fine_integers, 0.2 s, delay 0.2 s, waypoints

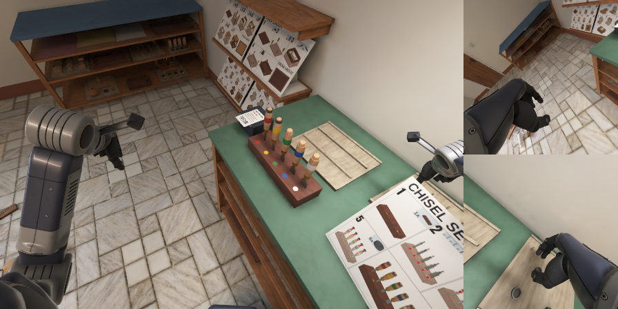R 544 -596 115, 0 0 -100, 57 -82 0, 34, tips 15 23 124, 24 71 125, 7 71 125, -10 40 66, -21 39 59. L 460 308 273, 0 0 -100, -91 -42 0, 17, tips 15 -25 125, 15 -69 126, 6 -43 74, -10 -41 66, -21 -39 59. Base. Camera 111 2 716, 65 3 -76, 4 -100 0
54365,-59565,11533,-29937,-9438,-30,3366,1452,2268,12399,2372,7147,12502,653,7120,12508,-980,3988,6611,-2106,3898,5940,46042,30799,27275,-26467,16924,-32,1672,1527,-2457,12467,1490,-6940,12578,649,-4318,7371,-976,-4070,6639,-2149,-3888,5933,0,0,0

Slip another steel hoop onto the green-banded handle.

50767,-64325,6933,-29968,-9304,-20,3302,1472,2339,12403,2368,7066,12498,656,7128,12507,-985,3980,6615,-2077,3901,5944,46006,30846,27197,-26443,16979,-15,1667,1530,-2391,12418,1521,-6983,12543,643,-4332,7395,-978,-4072,6593,-2118,-3896,5919,-53,-59,7
